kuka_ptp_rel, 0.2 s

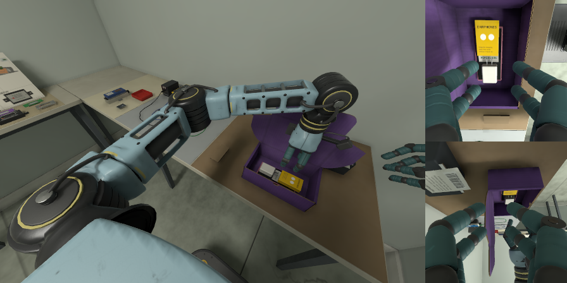R joints 84 51 -67 69 119 -91 -155, 559 -229 199, 1 66 -75, -100 4 2, 26, tips 19 -21 131, 19 21 131, -19 21 131, -19 -21 131. L joints 92 12 -79 80 -90 99 -113, 487 -13 150, 1 -4 -100, -100 1 -1, 41, tips 19 28 131, 19 -30 131, -19 -29 131, -19 29 131. Torso joints 591. Base. Camera 121 42 511, 58 39 -71, 56 -83 0

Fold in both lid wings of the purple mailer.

R: PTP_REL {A1 -1.12, A2 -2.59, A3 1.05, A4 -3.57, A5 1.35, A6 0.84, A7 -2.44}
R: GRIP(26.1)
L: PTP_REL {A1 0.26, A2 10.31, A3 3.97, A4 6.30, A5 3.18, A6 0.92, A7 -2.69}
L: GRIP(30.0)
L: SET_thumb({thumb_x 0.0, thumb_y -0.8, thumb_z 0.0})
L: SET_index({index_x 0.0, index_y 1.6, index_z -0.9})
L: SET_middle({middle_x 0.0, middle_y 1.6, middle_z -0.9})
L: SET_ring({ring_x 0.0, ring_y -1.6, ring_z -0.9})
